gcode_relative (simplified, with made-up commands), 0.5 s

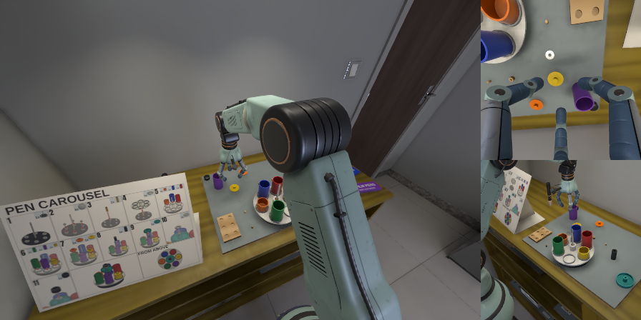R 544 18 157, -1 -1 -100, 62 78 -1, 58, tips 0 -37 146, 32 19 146, -32 19 146. Base. Camera 51 177 649, 72 -30 -62, -38 -93 0

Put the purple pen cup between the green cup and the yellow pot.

G91 G1 X71.4 Y41.8 Z-31.4 A0.0 B0.0 C0.0 S58.1
